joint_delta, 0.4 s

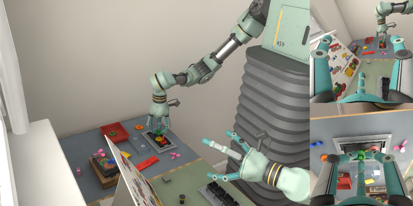R joints 28 23 -27 86 77 -127 5, 492 -248 57, 0 0 -100, 45 90 0, 22, tips 0 -19 145, 17 10 145, -16 9 146. L joints 37 58 -74 97 1 35 136, 483 156 232, 44 -90 -7, -87 -44 23, 142, tips 0 82 147, 71 -41 147, -71 -41 147. Torso joints 446. Base. Camera 895 666 723, -34 -81 -47, -92 38 1

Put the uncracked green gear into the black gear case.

R495494496476468539468478t500509496i487493493m513493493 L501499500499500500501500 B500500500
